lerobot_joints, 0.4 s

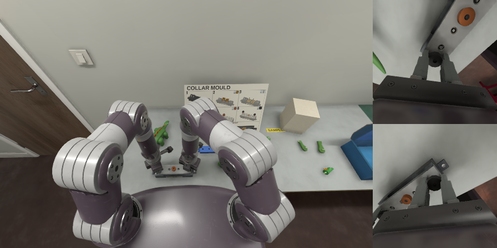R joints -33 41 48 90 -42 1 -79, 313 -27 65, 0 -1 -100, -45 -89 1, 27. L joints -11 27 71 83 86 -1 37, 315 144 65, 0 1 -100, -93 -38 0, 28. Torso joints 830. Base. Camera 14 0 915, 57 -2 -82, -3 -100 0
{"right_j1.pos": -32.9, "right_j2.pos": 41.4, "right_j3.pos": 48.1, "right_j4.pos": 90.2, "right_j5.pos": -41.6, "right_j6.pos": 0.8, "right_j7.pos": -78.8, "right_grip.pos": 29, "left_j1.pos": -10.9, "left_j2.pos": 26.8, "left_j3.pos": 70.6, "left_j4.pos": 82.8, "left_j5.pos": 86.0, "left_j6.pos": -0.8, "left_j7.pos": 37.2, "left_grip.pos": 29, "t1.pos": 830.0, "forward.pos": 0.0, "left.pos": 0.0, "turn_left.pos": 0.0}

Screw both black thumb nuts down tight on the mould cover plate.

{"right_j1.pos": -32.8, "right_j2.pos": 38.9, "right_j3.pos": 52.7, "right_j4.pos": 86.7, "right_j5.pos": -17.2, "right_j6.pos": 2.4, "right_j7.pos": -52.8, "right_grip.pos": 23, "left_j1.pos": -10.6, "left_j2.pos": 27.4, "left_j3.pos": 69.9, "left_j4.pos": 83.3, "left_j5.pos": 59.4, "left_j6.pos": -0.7, "left_j7.pos": 12.6, "left_grip.pos": 23, "t1.pos": 829.8, "forward.pos": -0.2, "left.pos": 0.0, "turn_left.pos": 0.0}
